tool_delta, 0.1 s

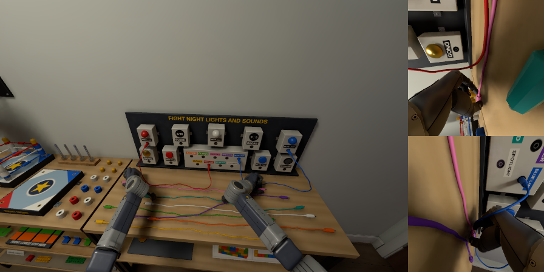R 285 615 473, 81 59 -1, 7 -8 99, 8, tips 13 31 125, 15 63 126, 7 44 74, -10 40 66, -21 39 59. L -409 615 516, -80 59 13, -11 8 -99, 8, tips 13 -31 124, 15 -63 125, 7 -43 74, -10 -40 66, -21 -39 59. Base. Camera 627, 0 54 84, 100 0 0

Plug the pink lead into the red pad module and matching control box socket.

R502500502500500500500t501500500i500500500m500500500r500500499l500500499 L502500502500500500501t502501500i500501500m500500500r500500500l500500500 B500500500
